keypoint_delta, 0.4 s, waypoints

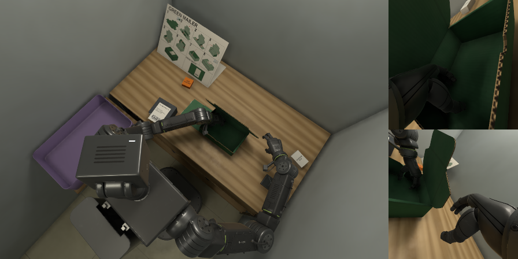R 363 1058 278, -4 94 33, -13 -33 93, 50, tips 13 8 104, 20 70 105, 5 71 105, -8 34 56, -18 33 50. L 133 1188 422, -1 100 4, -97 0 -23, 49, tips 13 -8 105, 20 -70 105, 5 -71 105, -9 -34 56, -18 -32 50. Base. Camera 1223, 1 95 32, 100 -1 0

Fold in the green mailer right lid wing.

R474506509499497508503498499t500500500i500500500r500500500l500500500 L499516499494500499503501501t502498501i502493500m500500501r500500500l500500500 B500500500
